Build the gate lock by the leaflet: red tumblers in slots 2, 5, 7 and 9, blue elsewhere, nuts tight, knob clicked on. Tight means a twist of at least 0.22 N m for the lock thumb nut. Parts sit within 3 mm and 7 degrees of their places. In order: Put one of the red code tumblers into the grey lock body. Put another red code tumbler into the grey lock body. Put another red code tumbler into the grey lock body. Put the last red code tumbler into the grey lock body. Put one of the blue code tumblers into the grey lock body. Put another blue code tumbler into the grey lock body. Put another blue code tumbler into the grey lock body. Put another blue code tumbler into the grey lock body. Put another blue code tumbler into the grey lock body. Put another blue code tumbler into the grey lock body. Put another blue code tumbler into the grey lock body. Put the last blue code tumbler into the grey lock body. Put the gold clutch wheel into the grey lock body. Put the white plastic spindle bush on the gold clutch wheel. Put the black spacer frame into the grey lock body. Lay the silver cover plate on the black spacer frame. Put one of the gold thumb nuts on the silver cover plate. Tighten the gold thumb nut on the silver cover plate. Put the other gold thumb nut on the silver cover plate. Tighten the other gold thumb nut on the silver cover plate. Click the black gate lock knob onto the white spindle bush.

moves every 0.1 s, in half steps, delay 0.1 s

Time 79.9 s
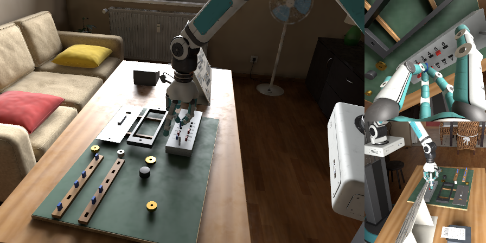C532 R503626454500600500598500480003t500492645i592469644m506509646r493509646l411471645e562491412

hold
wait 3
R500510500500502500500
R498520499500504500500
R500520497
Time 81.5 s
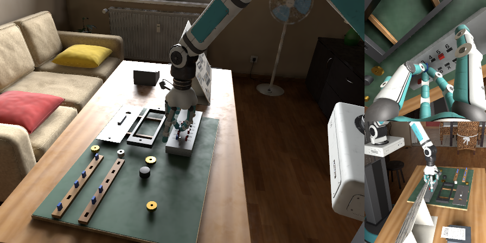C532 R503632454500600500598500479003t500492645i592469644m506509646r493509646l411471645e559494414

R503510500t500509495m494493495r504494497
R503508500t500503498m498497498r502498498
R502504501t500499500m501500500r500500499
hold
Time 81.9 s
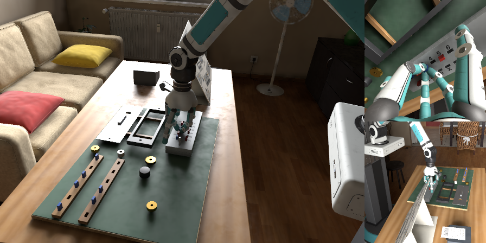C532 R503634454500600500598499479005t500491646i592469644m506509646r493509647l411471645e558495414

Rt500500499m500501500r500501500
Rt500500499m500501500r499501500
Rt500497500m502502500r498502500
Rt500492500i507498496m503504499r497504499l492497496
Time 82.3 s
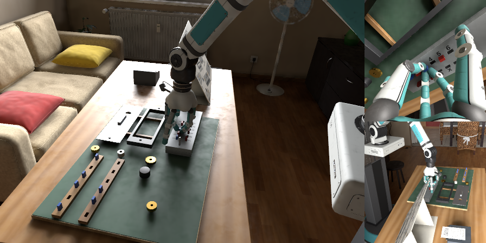C532 R503634454500600500598500479008t500490645i592469644m507511647r492511647l411471645e558496414

Rt500493501i512497492m503504500r498504500l485495491
Rt500495501i512497492r498503500l484495490
Ri511497492l486495490
Ri510497492m501501500l490497493
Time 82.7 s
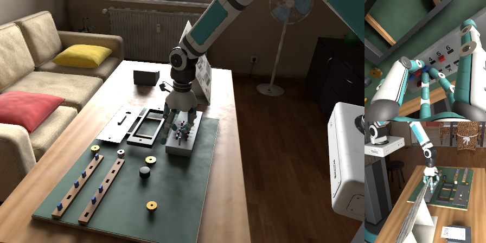C532 R503634454500600500598500479019t500482646i603467637m510514646r490514646l397466637e558496414

Rl493498494
R501496498t500498500i504498496m501502500r499502500
R501478498i502499498l498499498
R500458497500496500500t500498500m501502500l498499498
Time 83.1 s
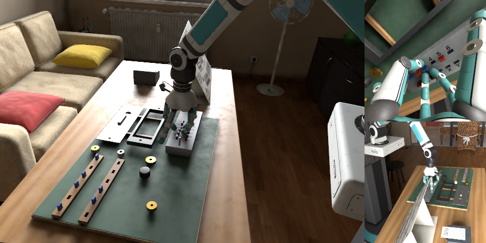C532 R503633454500600500598500479022t500481646i611464630m511515646r489515646l390465632e559495414

R485450490500476500500i501500499m501501500r499501500l496499496
R465456480500450500500t500499500l498499498
R448474469500424500500l497499497
R437490463500406500500
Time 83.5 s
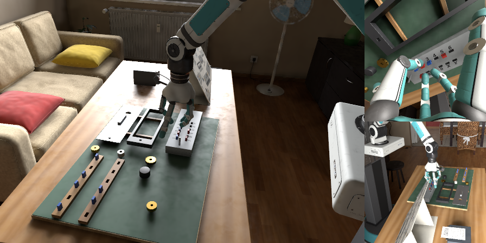C532 R497624451500600500600500504025t500479646i612464629m512517646r488517646l389464631e559492410

R433498462500400500500l499500498
R431498461499398502500
R431498461499398502500l498499498
R433498459499398502500l498499498
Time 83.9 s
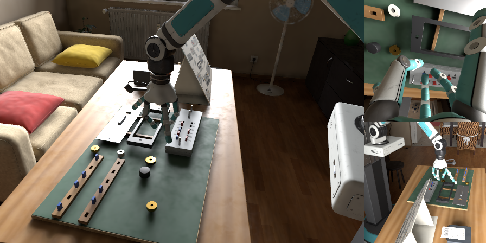C532 R482624443500600500570500571025t500479646i613464629m512517646r488517646l390464632e552497406

R431498461499400502500
R433498462500400500500l498500498
R434498461500398500500l497499497
R433498459499398502500
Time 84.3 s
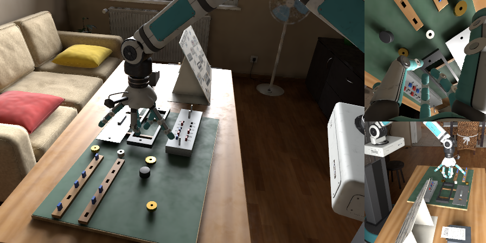C532 R467624434501600500503500600025t500479646i613464629m512517646r488517646l390464632e544505402

R431498461499398502500
R431500461499398502500
R433500462499398502500
R435500463499402502500
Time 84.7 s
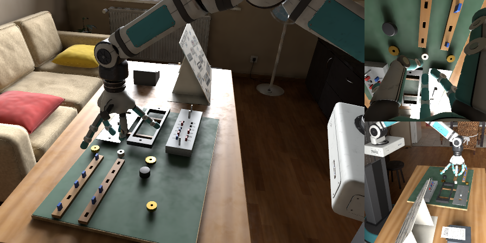C532 R452624426501600500433501574025t500479646i613464629m512517646r488517646l388463630e537515398

R442512467499412502500
R456526472500426500500
R474540485502456501500
R491542495
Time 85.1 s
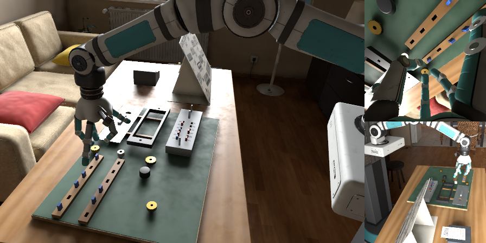C532 R440628419501600500403501523025t500479646i613464629m512517646r488517646l388463630e531528396

R502526501499498502500
hold
hold
R503498500
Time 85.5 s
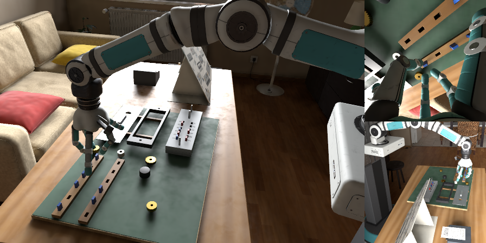C532 R440633419501600500402501520025t500479646i613464629m512517646r488517646l388463630e531530396

hold
hold
hold
R502512501
R503524500t500501500m499499500r501499500l499500499
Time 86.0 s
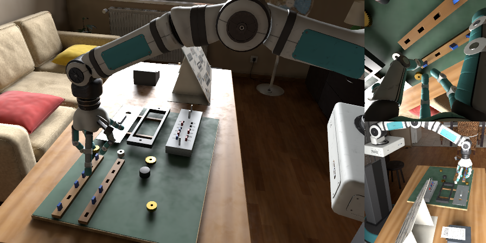C532 R439635419501600500402501521025t500479646i613464629m512517646r488517646l388463630e531531396

R503522500t500505500m497496500r503497500
R502510501
Rt500505500m497496500r503496500
R504500501t500505500m497496500r502496500
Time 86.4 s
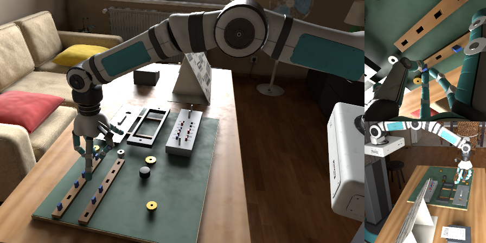C532 R439638419501600500402501521016t500484646i613464629m509513647r490514646l389464631e530534396

Rt500505500m497496500r502496500
Rt500505500m497496500r503496500
Rt500505500m497495500r503496500
Rt500505500m497495500r503496500
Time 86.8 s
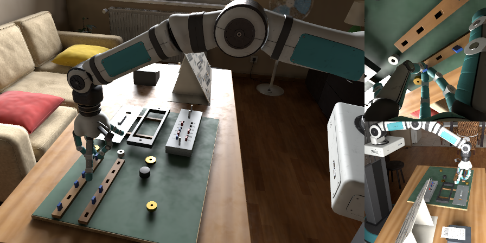C532 R439638419500600500402500521007t500490647i613464629m507509647r493510647l389464631e530534396

Rt500501499m499498499r501498499
Rt500506496i499500501m496495496r504496496l499500499
Rt500511493i494502505m493492493r506493494l502501502
Rt500514491m492490492r508491493l505502504
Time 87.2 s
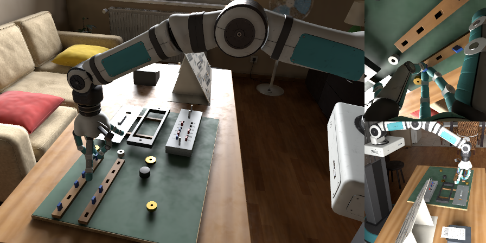C532 R439638419500600500402501521004t500490647i611464631m506508647r493509646l390465632e530534396

R503492500t500513492i494502505l507502505
R503474500i494502505l506502505
R503454502i494502505l506502504
R506436505i494502504l506502504
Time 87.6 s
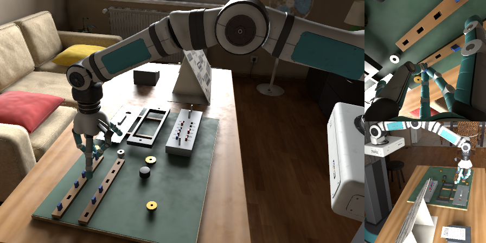C532 R439633418500600500402500521003t500491646i604466637m506508647r493509646l397467638e531530396

R512430507500506500500i494502504
R529444518500536500500i493502504l506502504
R548464530500568500500i493502504l506502503
R565482541500590500500i493502504
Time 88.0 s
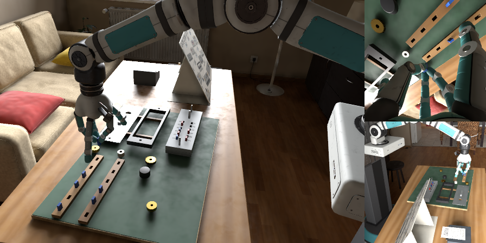C532 R445622422500600500411500545003t500491646i596469642m506508647r493509646l405469643e535518397

R574492546500602500500i494502503l503501501
R578498549498606499500i495502502l504501502
R577498548498606499500
R577498548501604498500
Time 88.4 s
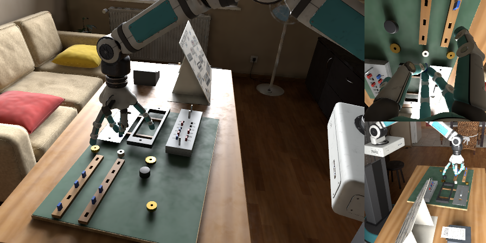C532 R461621432500600499467501594003t500491646i589471645m506508647r493509646l410471645e543506401

R578498549501604498500
R578498549500606500500
R576496550500606500500
R576496550501606498500
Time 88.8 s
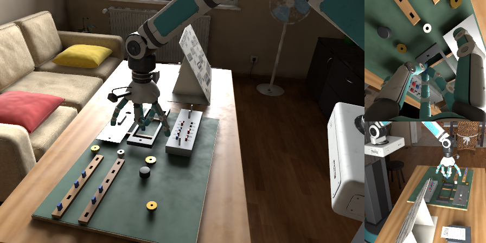C532 R477621442500600500543500590003t500491646i589471645m506508647r493509646l411471645e551498406

R577498548501606498500
R577500548500604500500
R577498548500604500500
R575498547501604498500
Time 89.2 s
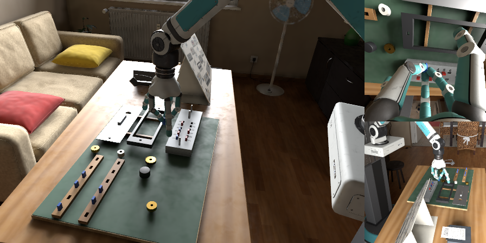C532 R493621453500600500594500533003t500491646i589471645m506508647r493509646l411471645e559493410

R571504543501598498500
R549516531500570500500
R529526518500538500500
R513520506
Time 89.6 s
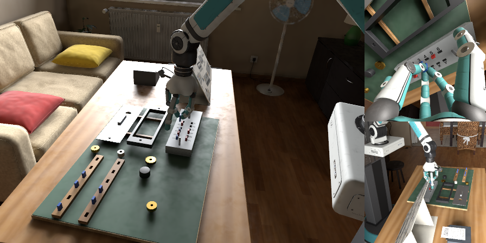C532 R504625459500600500598500481003t500491646i589471645m506508647r493509646l411471645e563492414

hold
R501498498
hold
R502498501500500500500
hold
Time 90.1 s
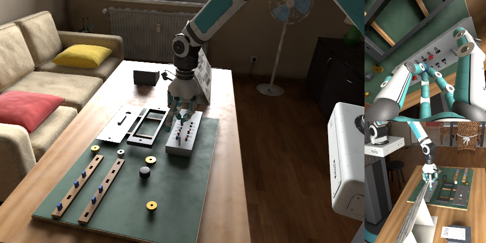C532 R504626459500600500598500480003t500491646i589471645m506508647r493509646l411471645e562492415

Rm492490492r507491494
hold
hold
hold
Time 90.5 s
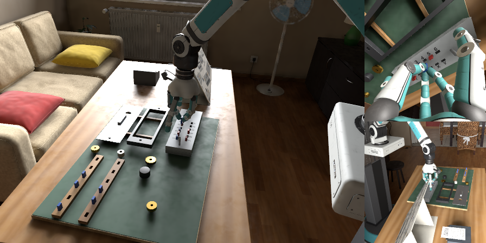C532 R504626460500600500598500480003t500491646i589471645m506508647r493509646l411471645e562492415

R501498498
hold
R501500498
hold
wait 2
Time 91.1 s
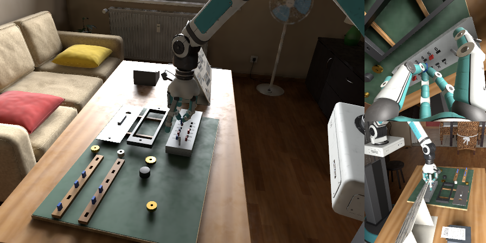C532 R504626459500600500598500480003t500491646i589471645m506508647r493509646l411471645e562492415

R501508498500498500500
R501518498500494500500
R500520500500494500500
R502516501
R503514500
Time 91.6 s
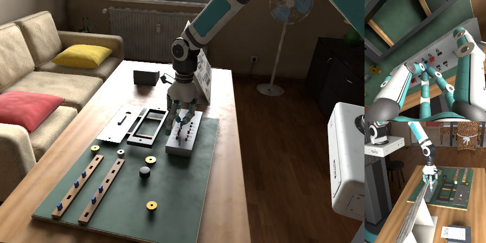C532 R504629459501600500599499483003t500491646i589471645m506508647r493509646l411471645e561495416

R503512500
R501508498
hold
hold
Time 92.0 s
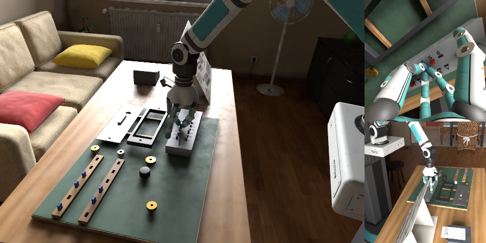C532 R504632459501600500599499483003t500491646i589471645m506508647r493509646l411471645e560496416

hold
R503504500
R503510500t500509495m494492495r505493496
R503510500t500503498m498497498r502498498
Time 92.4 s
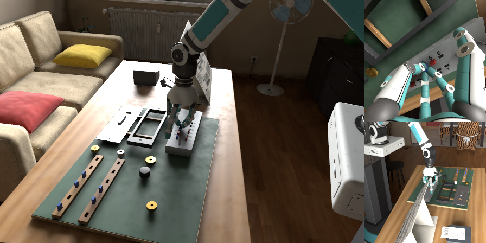C532 R504633459500600500599500483003t500491646i589471645m506508647r493508646l411471645e559496417

Rt500499500m500501500r500501500
hold
Rm500501500r500501500
Rt500500499m501501499r499501499
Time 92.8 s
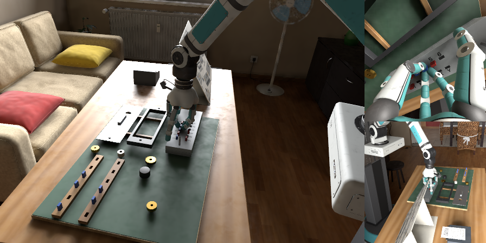C532 R504634459500600500599500483007t500489647i589471645m507509647r492510647l411471645e559497417

Rt500497499i502499499m502502499r498502499l498500499
Rt500492500i509497496m504505500r497505500l491497495
Rt500492500i516495491m504505500l485495491
Rl485495490
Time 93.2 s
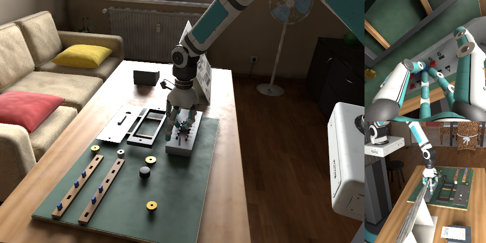C532 R504634459500600500599500483015t500484646i594470643m509512646r490513646l406470643e559497417

Rt500499500i512496491m501502500l488496491
Ri510497492l490497492
Ri508497494
R500496500t500499500m501501500r499501500
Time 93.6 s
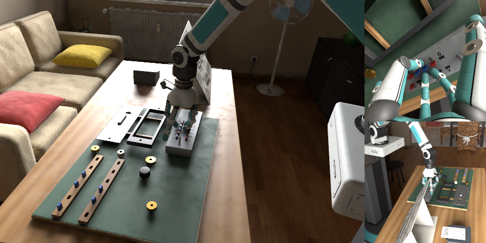C532 R504634459500600500599500483021t500482646i609465632m511515646r489515647l391465632e559497417

R500478500l498499498
R500460497500496500500t500498500i501500499m501502500r499502500
R489450479500476500500
R472456458500450500500r499501500
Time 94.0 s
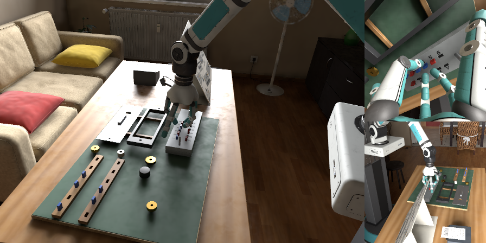C532 R503628459500600500599500486024t500480646i611464631m512516646r488516647l388463629e561493414

R456472437500424500500
R447490425500408500500
R443498417500402500500
R443500417499400502500
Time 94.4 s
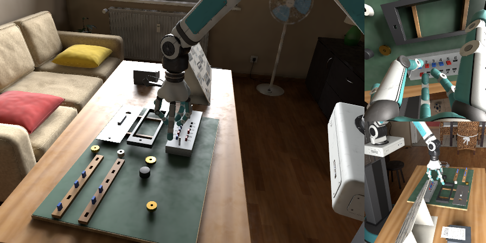C532 R493624445501600500590499543025t500480646i611464631m512517646r488517647l388463629e557492406

R443498417497400500500
R442498418497400500500
R442498418499400502500
R442498418499400502500
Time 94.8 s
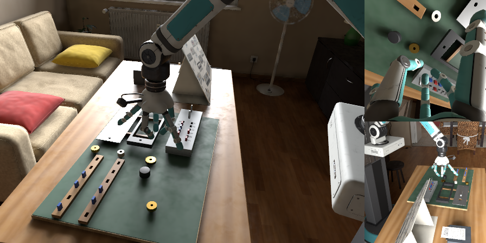C532 R480624427501600500537500593025t500480646i611464631m512517646r488517647l388463629e551494398

R443498417499400502500
R445498418500400500500
R444498420500400500500
R442498418499400502500
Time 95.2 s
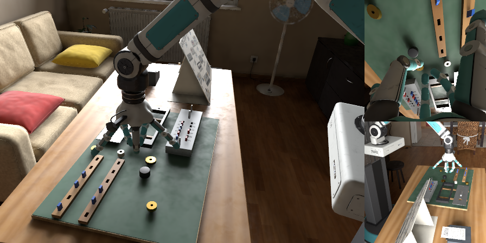C532 R467624409501600501463500593025t500480646i611464631m512517646r488517647l388463629e545499390

R444498420497400500500
R445500421497402500500
R451512430499414502500
R461528443499430502500
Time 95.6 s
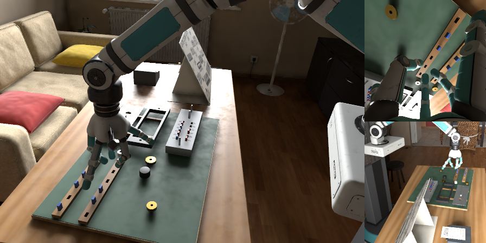C532 R455624392501600500411501545025t500480646i611464631m512517646r488517647l388463629e538506382

R479540468499458502500
R494542488
R503524500
hold
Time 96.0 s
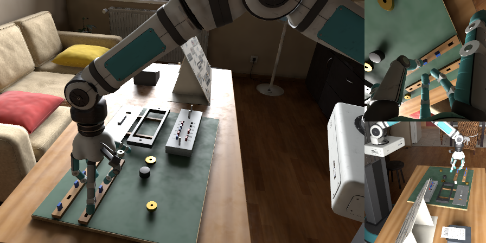C532 R450633386501600500402501521025t500480646i611464631m512517646r488517647l388463629e535513380

hold
R502498501500500500500
hold
hold
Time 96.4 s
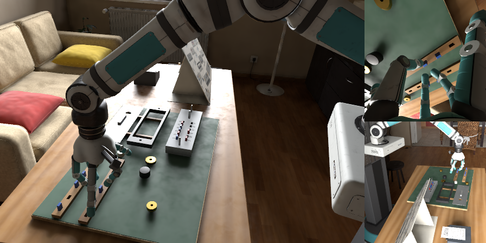C532 R450633386500600500402500521025t500480646i611464631m512517646r488517647l388463629e535513380

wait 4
R503496502
hold
hold
hold
R504514501
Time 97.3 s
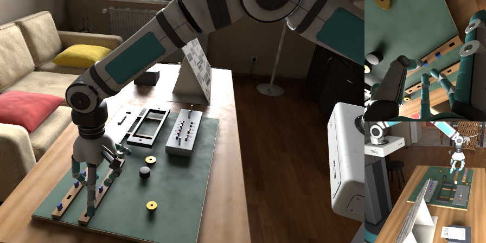C532 R450633386500600500402500521025t500480646i611464631m512517646r488517647l388463629e535513380

R504528501t500501500m499499500r501498500
R504526501t500504500m497496500r503496500
R502512501r503496500
Rt500504501m497496500r503496500
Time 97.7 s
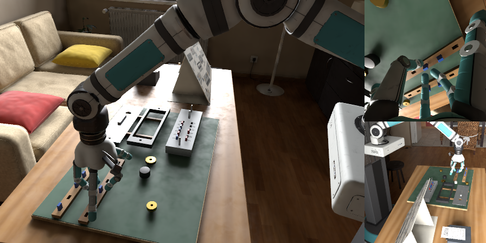C532 R451638386501600500402501521020t500482646i611464631m511515647r489515647l388463629e533516380

Rt500504501m497496500r503496500
Rt500505500m497496500r503496500
Rt500506500m497495500r504495500
Rt500506500m497495500r504495500
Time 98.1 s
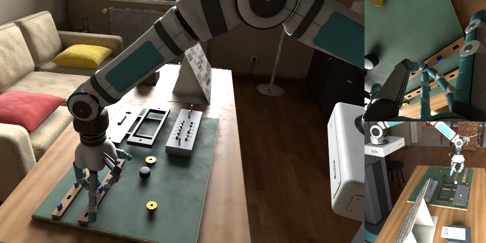C532 R450638386500600500402501521010t500487647i611464631m508511647r492510647l388463629e533516380

Rt500505500m496495500r504494501
Rt500502499i501499498m498498499r503497499
Rt500507495i500499500m496495495r505494494l502501502
Rt500512492i497501502m493491492r508491490l505502504
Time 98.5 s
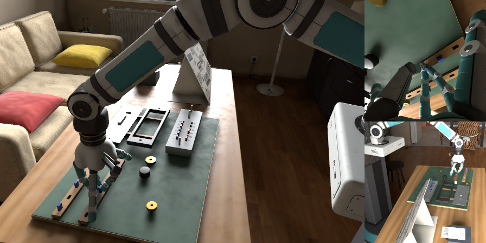C532 R450638386500600500402500521005t500489648i611464631m507509648r493508649l388463629e533516380

Rt500514491i495502504m492490492r509489490l506502505
R503494500i494502505l506502505
R503478500i496501503l506502505
R503456502i498501501l506502505
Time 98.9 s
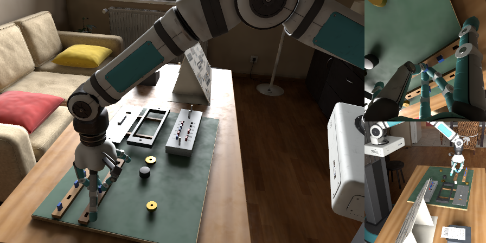C532 R451637386500600500402501521003t500491646i602467638m506508647r494508647l394466635e534515380

R505438504i499500501l506502504
R510432510500504500500l506502504
R520442529500528500500l507502504
R535460553500558500500i501500499l507502504
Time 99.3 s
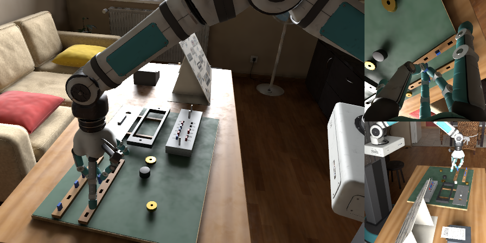C532 R451625387500600500403500524003t500491646i599468641m506508647r494508647l401468640e539506381

R550480573500580500500l507502504
R557492586500590500500l506502503
R560498588501592498500
R560498588501594498500
